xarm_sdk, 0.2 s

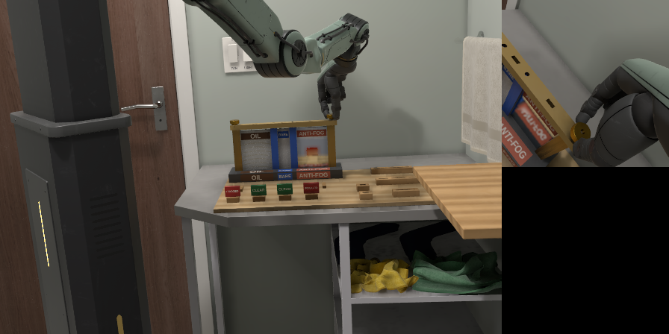R 734 341 198, 1 0 -100, 33 94 0, 8, tips 14 36 149, 26 74 150, 8 54 84, -13 50 75. Base. Camera -390 -937 444, 53 82 -23, 83 -56 -7
arm.set_servo_cartesian([733.8, 341.4, 198.4, -179.9, 0.6, 160.5])
arm.set_gripper_position(61)
arm.move_thumb(13.9, 36.3, 148.9)
arm.move_index(25.8, 73.8, 150.1)
arm.move_middle(8.1, 53.6, 84.2)
arm.move_ring(-13.5, 50.4, 75.0)
base.move(0.0, 0.0, 0.0)

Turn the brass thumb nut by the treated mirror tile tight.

arm.set_servo_cartesian([733.8, 341.3, 198.9, -179.9, 0.6, 160.4])
arm.set_gripper_position(0)
arm.move_thumb(24.5, 50.9, 145.0)
arm.move_index(23.9, 60.9, 145.9)
arm.move_middle(8.1, 53.6, 83.5)
arm.move_ring(-13.5, 50.4, 75.1)
